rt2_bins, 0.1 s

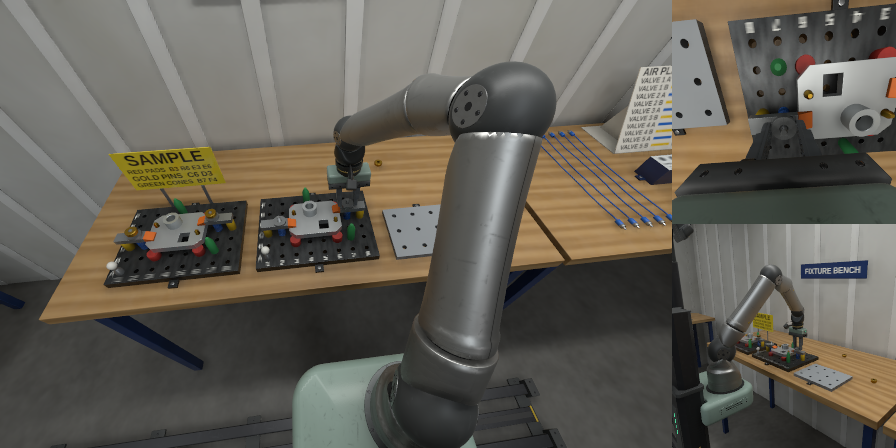R 550 44 91, 0 0 -100, -1 100 0, 35. Base. Camera 8 141 666, 62 -7 -78, -12 -99 0

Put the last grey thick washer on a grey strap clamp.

0 128 128 127 128 128 128 197 128 128 128
